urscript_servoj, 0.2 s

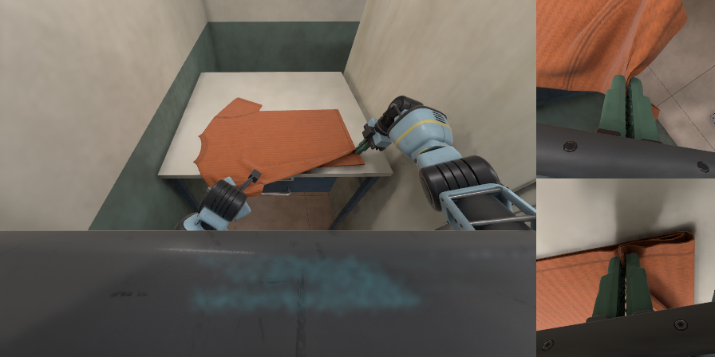R joints 70 23 -28 31 -128 84 -99, 617 -369 177, 10 27 -96, -99 0 -11, 4. L joints 16 4 -36 122 -13 -101 -26, 391 99 192, 53 4 -85, -71 -53 -47, 4. Torso joints 512. Base. Head 0 54. Camera 92 0 715, 58 0 -81, 0 -100 0
servoj([1.2132, 0.4084, -0.4936, 0.5413, -2.2336, 1.4627, -1.7233]) # right
rq_move(246) # right
servoj([0.2831, 0.0778, -0.6227, 2.1369, -0.2264, -1.7637, -0.4454]) # left
rq_move(247) # left
set_torso([0.512])
set_base([0.000, 0.000, 0.0000])
set_head([-0.0005, 0.9502])

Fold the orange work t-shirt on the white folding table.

servoj([1.2130, 0.4086, -0.4933, 0.5413, -2.2340, 1.4613, -1.7232]) # right
rq_move(251) # right
servoj([0.3207, 0.0878, -0.5951, 2.1549, -0.2091, -1.7718, -0.4667]) # left
rq_move(251) # left
set_head([0.0009, 0.9495])
